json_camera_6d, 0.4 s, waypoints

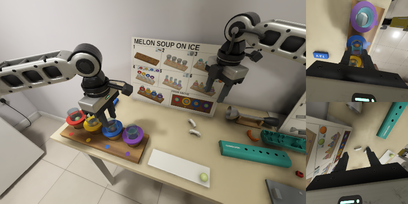R 222 -29 441, 1 74 67, 35 62 -70, 54. L -151 60 418, 0 75 67, -33 63 -70, 32. Base. Head 10 42. Camera 437, 0 -74 -67
{"right": {"position": [0.222, -0.029, 0.441], "rotation": [0.935, -0.242, 0.260, 0.355, 0.624, -0.697], "gripper": 0.054}, "left": {"position": [-0.151, 0.060, 0.418], "rotation": [0.944, 0.220, -0.247, -0.331, 0.629, -0.703], "gripper": 0.032}, "base": [0.000, 0.000, 0.000], "head": [0.176, 0.733]}

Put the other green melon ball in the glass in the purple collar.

{"right": {"position": [0.221, -0.030, 0.441], "rotation": [0.938, -0.232, 0.258, 0.347, 0.625, -0.699], "gripper": 0.054}, "left": {"position": [-0.138, 0.051, 0.401], "rotation": [0.945, 0.215, -0.246, -0.326, 0.632, -0.703], "gripper": 0.032}, "base": [0.000, 0.000, 0.000], "head": [0.176, 0.733]}
